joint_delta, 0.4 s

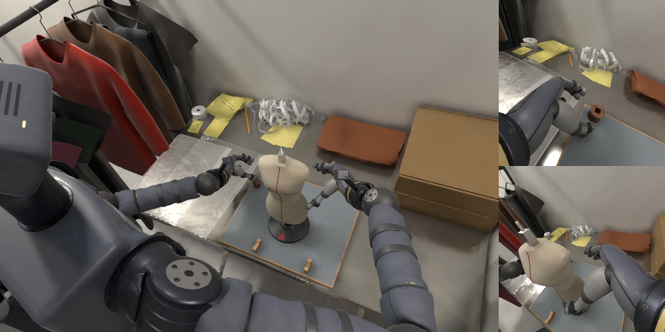R joints 51 62 -68 96 122 -36 -1, 518 -176 259, -26 71 -66, 94 35 1, 96, tips 15 -18 119, 21 112 122, 4 113 122, -13 113 118, -28 111 98. L joints 12 18 -41 86 -30 -46 129, 590 116 71, 59 -49 -64, -64 -77 0, 59, tips 15 -10 125, 24 -84 125, 6 -84 125, -10 -40 66, -21 -39 60. Torso joints 793. Base. Camera 44 -444 1005, 45 47 -76, 59 -79 -14

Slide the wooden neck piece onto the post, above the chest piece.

R500500500501499501501500t500500500i500503498m500501500r500500500l500500500 L545426502354438558544500t500500500i500499500m500500500r500500500l500500500 B500500500
